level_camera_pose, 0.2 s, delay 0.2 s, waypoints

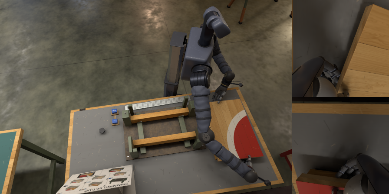R 618 1278 261, 47 30 83, -15 95 -26, 22, tips 15 27 124, 21 63 125, 4 64 126, -12 71 123, -28 70 109. L 509 1277 687, -48 29 -83, -13 -96 -26, 25, tips 15 -26 124, 21 -65 127, 4 -67 126, -13 -59 121, -28 -65 109. Base. Camera 1339, -4 86 51, 100 5 0
R654819315547530583485595474022t500500500i500500500m500500500r500500500l500500500 L627819422452529417487404474025t500500500i500500500m500500500r500500500l500500500 B500500500

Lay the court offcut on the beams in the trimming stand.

R654817316547529583485596475002t504533487i499483494m501486494r500489497l501497500 L627817421452529417486404474005t504463486i499523491m500509497r500502500l500505500
